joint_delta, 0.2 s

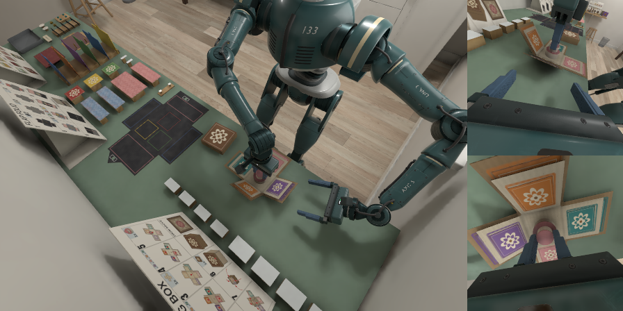R joints 88 -17 -104 53 -83 78 -112, 460 150 873, 0 0 -100, 2 -100 0, 32. L joints 53 77 -85 83 -13 60 -115, 431 328 872, 25 -90 -36, -96 -27 0, 110. Torso joints 383. Base. Camera 753 365 1643, -32 -38 -87, -67 74 -8

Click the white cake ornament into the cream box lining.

R497504498507496491503515 L504508499510489484512500 B500500500
